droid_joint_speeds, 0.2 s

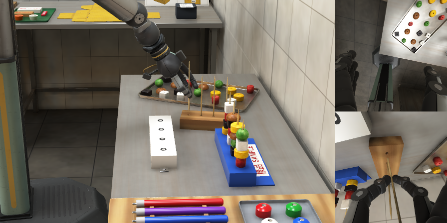R joints 60 87 -97 105 -21 -21 21, 502 -526 113, 55 -8 -83, 25 97 7, 0, tips 0 -9 145, 23 107 125, 0 9 147, -23 33 146. L joints 126 1 -109 92 -71 35 -89, 483 -55 404, 0 0 -100, 0 -100 0, 126, tips 0 76 145, 23 -74 147, 0 -74 147, -23 -74 147. Torso joints 849. Base. Camera 111 -2166 717, 18 91 -37, 98 -19 0

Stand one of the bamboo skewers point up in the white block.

[-0.05, 0.23, -0.02, 0.15, 0.13, 0.08, -0.12, 1.00, 0.000, 0.000, 0.000, 0.000, 0.000, 0.000, 0.000, 0.000, 0.000, 0.000, 0.000, 0.000, 0.00, 0.01, 0.01, 0.02, 0.00, -0.01, 0.01, 0.00, 0.000, 0.000, 0.000, 0.000, 0.000, 0.000, 0.000, 0.000, 0.000, 0.000, 0.000, 0.000, 0.000, 0.000, 0.000, 0.00]
